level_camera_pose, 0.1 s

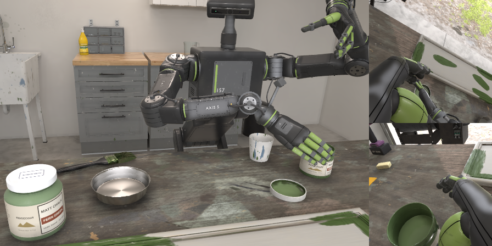R 387 353 826, 70 65 30, 39 0 -92, 96, tips 15 -29 113, 21 122 113, 4 124 113, -13 122 112, -29 118 91. L 389 50 888, -80 47 -37, -56 -36 74, 96, tips 15 12 123, 21 -106 124, 4 -106 125, -13 -107 122, -28 -104 102. Camera 1251, 1 34 94, 100 -4 0
R597588457570565530539500408096t500500500i500500500m500500500r500500500l500500500 L597513472420547463444464574096t500500500i500500500m500500500r500500500l500500500

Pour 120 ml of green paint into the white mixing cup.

R602593459570565530539500408096t500509506i500490508m500490509r500490507l501492507
